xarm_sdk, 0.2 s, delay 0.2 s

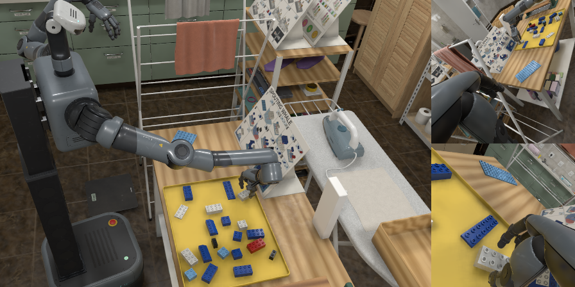R 620 -379 840, 0 -1 -100, 1 100 -1, 25, tips 17 17 124, 26 75 125, 6 44 75, -13 40 67. L 280 411 1205, 1 0 -100, -66 75 0, 96, tips 17 13 122, 29 -106 123, 6 -107 125, -18 -107 121. Base. Camera -72 -1281 2129, 37 63 -68, 89 -44 7
right.set_servo_cartesian([620.1, -378.9, 840.1, -179.6, -0.2, 179.2])
right.set_gripper_position(224)
right.move_thumb(17.2, 17.4, 123.9)
right.move_index(26.1, 74.9, 125.1)
right.move_middle(5.6, 43.6, 75.3)
right.move_ring(-13.1, 39.9, 67.1)
left.set_servo_cartesian([279.9, 410.5, 1204.6, -179.8, 0.2, -138.6])
left.set_gripper_position(850)
left.move_thumb(16.9, 12.7, 121.9)
left.move_index(29.1, -106.0, 123.5)
left.move_middle(5.6, -106.9, 124.6)
left.move_ring(-18.0, -107.0, 121.0)
base.move(0.0, 0.0, 0.0)

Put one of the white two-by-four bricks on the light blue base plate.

right.set_servo_cartesian([618.0, -379.1, 829.1, -179.6, -0.2, 179.1])
right.set_gripper_position(138)
right.move_thumb(17.2, 23.8, 123.9)
right.move_index(25.9, 66.8, 125.1)
right.move_middle(5.6, 43.6, 75.4)
right.move_ring(-13.1, 39.9, 67.2)
left.set_servo_cartesian([279.6, 410.4, 1204.4, -179.8, 0.2, -138.6])
